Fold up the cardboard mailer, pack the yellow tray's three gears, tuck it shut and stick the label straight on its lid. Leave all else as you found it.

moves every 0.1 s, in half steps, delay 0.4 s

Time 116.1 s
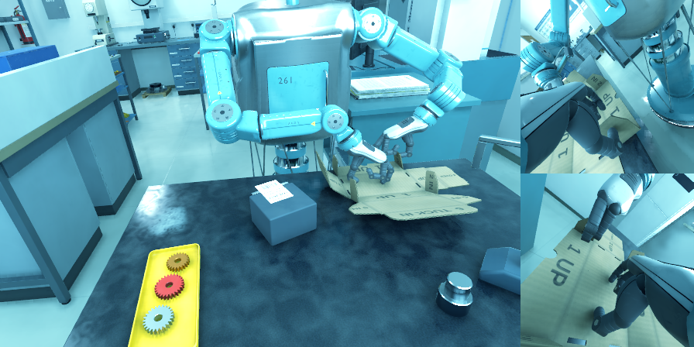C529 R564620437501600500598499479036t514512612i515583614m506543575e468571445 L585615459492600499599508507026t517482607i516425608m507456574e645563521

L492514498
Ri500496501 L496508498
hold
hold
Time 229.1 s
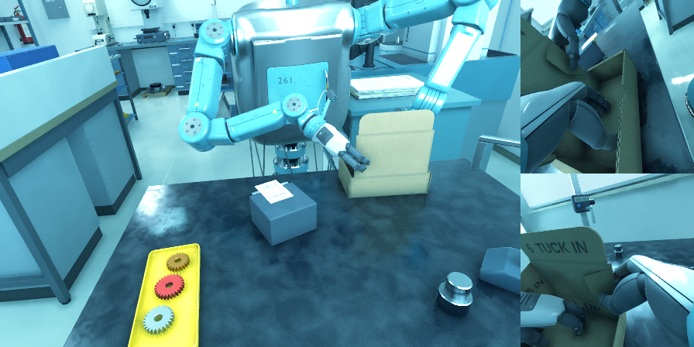C529 R555595423577564500500500400002t515540621i520557623m504559623e447581455 L579618439500600500582500558058t515490625i521417626m504417625e630508470

Rt501512496i500489496m501495498 Lt500491500i500504500m500502500
R499500502t500504499i499496499m500498500 Lt500493500i500503500m500501500
R496500505t500499500i499501500m499501500 Lt500494500i500502500
R488500507i499502500m499502500 Lt500495500i500501500
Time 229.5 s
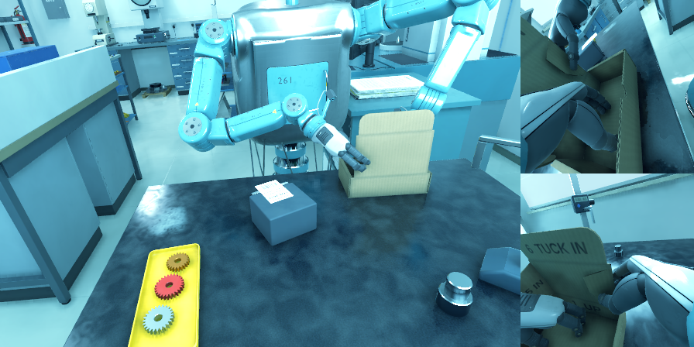C529 R554595423577564500500500400002t515540622i520556623m504557623e447581455 L579618439500600500582500558058t515491624i521418625m504418625e630508470

R480502508t500498499i500502499m500502499 Lt500496500m500499500
R475502506t500498500i500501499m500501499 Lt500497500i500501500
R473504505t500494500i500504499m500504499
R470504508t500485501i500513500m500510499 Lt500498500
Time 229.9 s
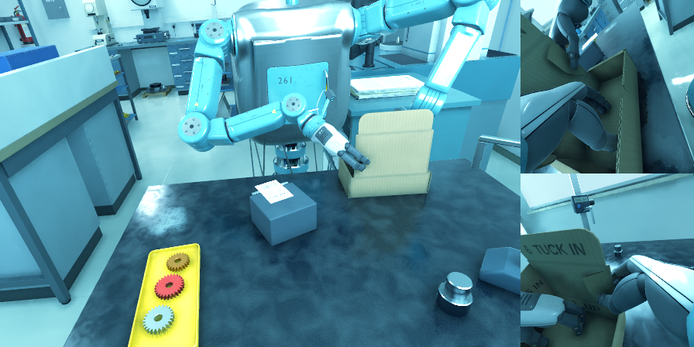C529 R554595423577564500500500400003t515539622i521556624m504557624e446581455 L579618439500600500582500558058t515491624i521418625m504418625e630508471

R463504509t501476501i500521500m501515499 L505518504
R454502509t500480502i500524500m501518501e449488509 L505502504i499500500
R444500511t500488501i500514500m500512501 L505480504
R438500512i500503501 L504442502
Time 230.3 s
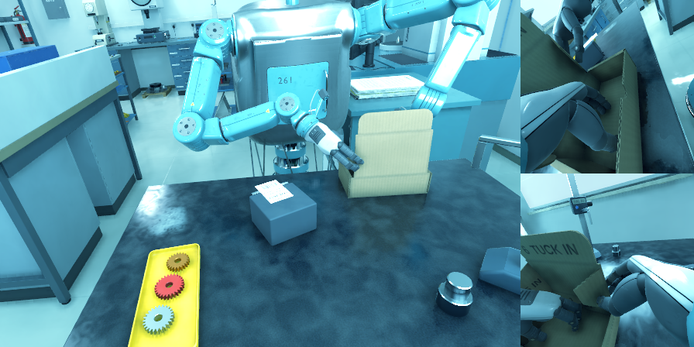C529 R550595425577564500500500400012t515535622i521561624m504563625e441581457 L579618439500600500582500558058t515491624i521418625m504418625e630508471

R435498511499498502500i500496501m500501501 L503412504
R427492485496490509500 L513418515504496506500i501500500
R423486458493480519500e424416483 L525438527507490512500
R421484447490476524500e430402479 L538464541510484520500
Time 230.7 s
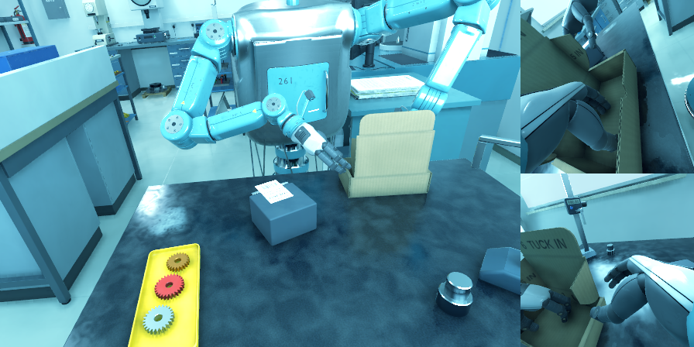C529 R540595427577564500500500400057t515512624i521586624m504581625e431579459 L579616439500600500582500558057t515490624i521418625m504417625e630507471

R421486444489476523500e438406490 L545484550513480524500e580566630
R419490443489478523500 L545494549514478527500e563580628
R419494443489478523500 L543498541516478528500e541580618
R419498443491478522500 L544500532516478528500
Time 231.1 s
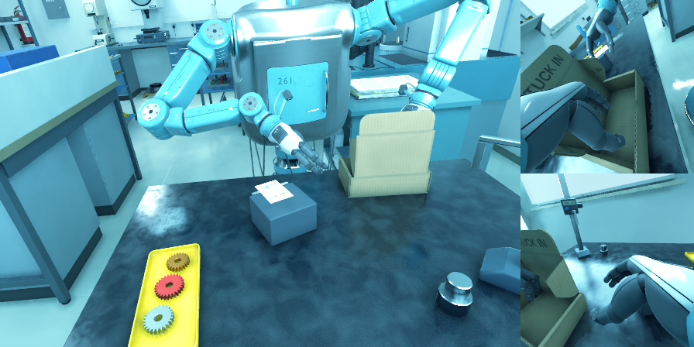C529 R524594425572569504508497400057t515511624i521583625m504583625e416568461 L582600442495600502579502561056t515489624i521418625m504417625e639499487

R419500443491478522500 L541502524514480527500
R421500444490478522500 L537502516514480527500e498590581
R422504445490478522500 L533506509514478527500
R421510442490478522500 L531508500516478528500
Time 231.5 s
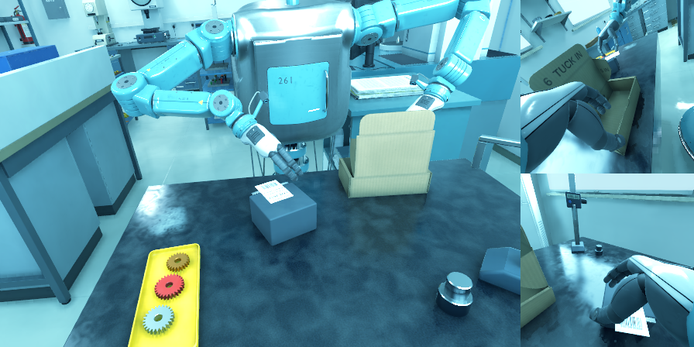C529 R506592413558581508525492404056t515511624i521583625m504582626e404550460 L591597452475596509568510573056t515489624i522418625m504417625e653515514

R421512442490478522500 L530510492514478527500
R423514443490478522500 L530512483515480525500
R425518444490478522500 L527514480515480525500e490546502
R426520442490478522500 L527514471514478527500e487556500
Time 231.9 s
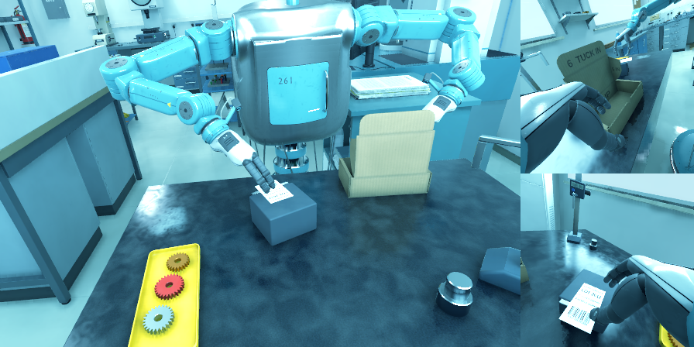C529 R488592401543590510542490410056t515511624i521583625m504582626e400540461 L598597456455588513553515584056t515489624i522418625m504417625e654535532

R427524445490478522500 L523518467514478527500
R427526445490478522500 L522518459514478527500
R428530443490478522500 L521518457514478527500
R429532441489478523500 L521518457514478527500
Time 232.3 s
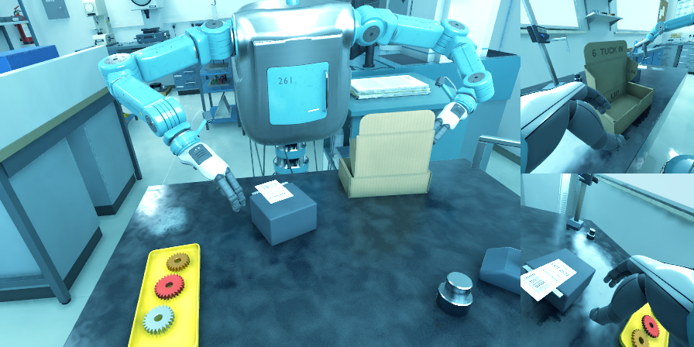C529 R471595388527596508557491418056t515511624i521583625m504582626e401539460 L603599453436576514536514592056t515489624i522418625m504417625e652543534

R432532447490480522500 L520518459514478527500
R458520468493488514500 L519516465514478527500
L519512474513480524500
R498500499 L513508486506488514500
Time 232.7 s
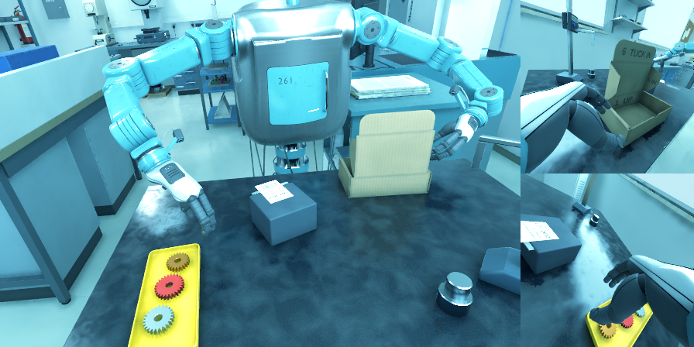C529 R455601376511599505570496429056t515511624i521583625m504582626e406541455 L607602445420560509518509598056t515489624i522418625m504417625e648556531

hold
hold
hold
hold
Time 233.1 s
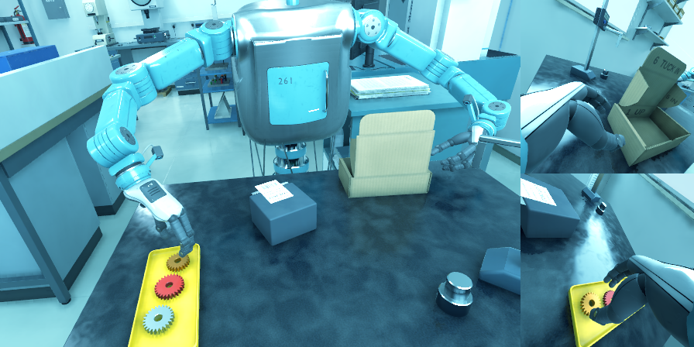C529 R445605369500600500577500436056t515511624i521583625m504582626e411544450 L611604437409542501502501600056t515489624i522418625m504417625e644564527

hold
R501500498
R499498497
hold
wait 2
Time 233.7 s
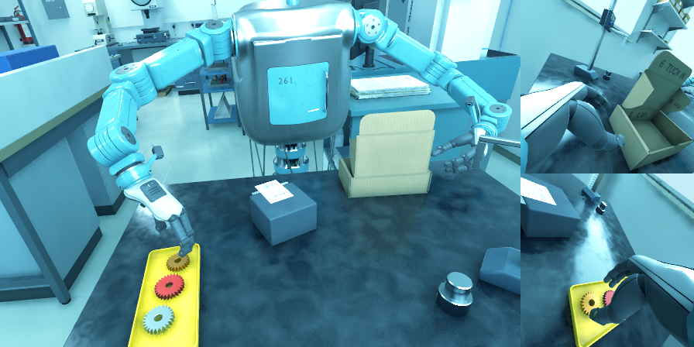C529 R445605369500600500577500436056t515511624i521583625m504582626e411543450 L612605436409541500500500600056t515489624i522418625m504417625e644565527

Lt500502500i500497500m500499500
Lt500512501i500484498m500491500
Lt500529496i500469492m500477496
Lt500539487i500462486m500466491
Lt501534483i500468484m500462484
Lt499521486
